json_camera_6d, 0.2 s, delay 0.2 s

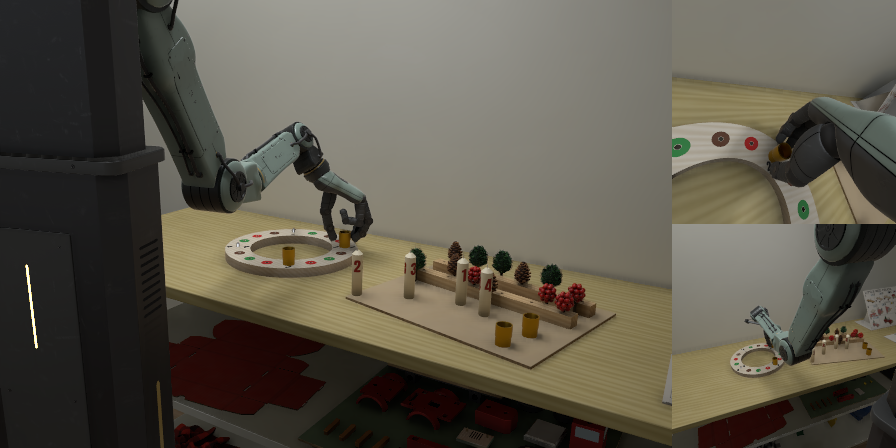R 19 23 1620, -1 97 26, 99 -3 16, 33, tips 19 30 149, 31 82 150, 8 83 150, -13 48 80. Base. Camera 506, 1 -96 -26
{"arm": {"position": [0.019, 0.023, 1.620], "rotation": [-0.164, -0.256, 0.953, 0.986, -0.028, 0.162], "gripper": 0.033, "thumb": [0.019, 0.030, 0.149], "index": [0.031, 0.082, 0.150], "middle": [0.008, 0.083, 0.150], "ring": [-0.013, 0.048, 0.080]}, "base": [0.000, 0.000, 0.000]}

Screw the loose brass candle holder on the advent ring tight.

{"arm": {"position": [0.020, 0.023, 1.619], "rotation": [-0.654, -0.205, 0.728, 0.756, -0.163, 0.634], "gripper": 0.034, "thumb": [0.019, 0.030, 0.149], "index": [0.031, 0.082, 0.150], "middle": [0.008, 0.083, 0.150], "ring": [-0.013, 0.049, 0.079]}, "base": [0.000, 0.000, 0.000]}
